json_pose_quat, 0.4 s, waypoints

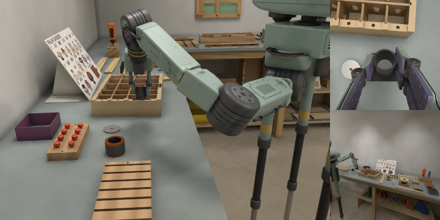R 585 -292 140, -21 -38 -90, -87 49 0, 34. Base. Camera 1038 568 455, -50 -78 -38, -84 54 -1
{"arm": {"position": [0.585, -0.292, 0.140], "rotation": [0.192, 0.492, -0.841, 0.113], "gripper": 0.034}, "base": [0.000, 0.000, 0.000]}

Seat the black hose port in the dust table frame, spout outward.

{"arm": {"position": [0.550, -0.344, 0.138], "rotation": [0.081, 0.337, -0.937, 0.030], "gripper": 0.001}}
